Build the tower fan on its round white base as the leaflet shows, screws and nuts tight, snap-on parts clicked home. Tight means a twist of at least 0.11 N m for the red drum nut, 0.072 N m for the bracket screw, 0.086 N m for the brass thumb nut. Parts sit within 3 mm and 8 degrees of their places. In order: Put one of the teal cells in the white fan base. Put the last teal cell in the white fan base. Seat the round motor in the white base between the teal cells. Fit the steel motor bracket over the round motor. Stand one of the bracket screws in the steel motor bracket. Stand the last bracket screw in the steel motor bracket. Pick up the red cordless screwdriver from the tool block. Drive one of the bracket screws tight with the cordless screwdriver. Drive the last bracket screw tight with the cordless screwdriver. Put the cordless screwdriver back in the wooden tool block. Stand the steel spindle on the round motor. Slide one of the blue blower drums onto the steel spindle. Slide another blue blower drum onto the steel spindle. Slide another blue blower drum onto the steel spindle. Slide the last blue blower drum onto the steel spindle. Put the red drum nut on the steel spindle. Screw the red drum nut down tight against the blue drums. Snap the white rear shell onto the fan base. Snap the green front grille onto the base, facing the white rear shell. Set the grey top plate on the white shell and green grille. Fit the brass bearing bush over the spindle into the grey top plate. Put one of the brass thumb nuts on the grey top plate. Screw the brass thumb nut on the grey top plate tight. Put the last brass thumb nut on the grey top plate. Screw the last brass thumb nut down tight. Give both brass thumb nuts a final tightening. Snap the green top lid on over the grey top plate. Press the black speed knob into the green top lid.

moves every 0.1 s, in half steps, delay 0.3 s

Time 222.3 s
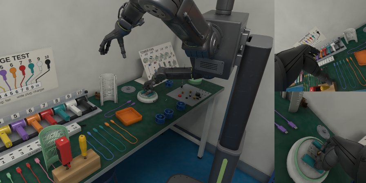C529 R530687582500600500427500569014t514521590i514557591m505538553r491535547l482535543e618627548 L482577466500600500586500448081t513510603i518411604m503410605r489410602l476412586e519512382

R502458498m500499506r500499505l500498504
Rm500500505r500499503l500499503
R502492500m500500503r500500502
Rm500500502r500500502l500500501
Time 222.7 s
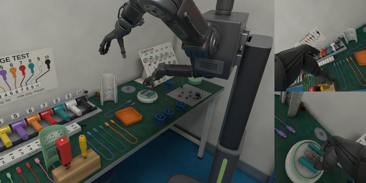C529 R530679582500600501427500569014t514521591i514558591m505536557r492534549l482535544e620626549 L482577466500600500586500448081t513510603i518411604m503410605r489410602l476412586e519512382

Rl500500501
Rm500500501r500500502l500500501
Rr500500502l501500501 L500498498
Rl501500501 L493498495504502502500
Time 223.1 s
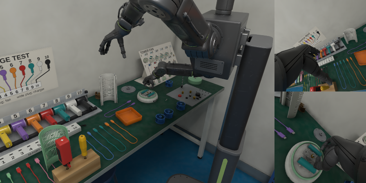C529 R530678582500600500427500569013t514521591i514558591m505536561r492534553l482533547e620626549 L482577466500600500586500448081t513510603i518411604m503410605r489410602l476412586e519512382

Rl500500501 L479498489507504505500
Rl500500501 L466500484509506509500e494550467
L452504478513506512500e491572457
L441512473514508516500e490594450
L433522472516510518500e490614448
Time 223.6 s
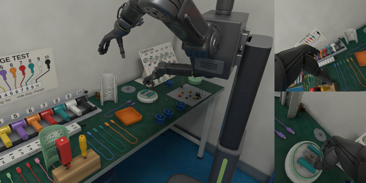C529 R530678582500600500427500569013t514521591i514558591m505536562r492534555l482533549e620626549 L481576465499600501585501447081t513510603i518411604m503410605r489410602l476412586e519513381

L429536473516514520500e487636456
L428554481515516524500e486658464
Re498500500 L430574494515518526500e486676480
L438592515513520528500e484690502
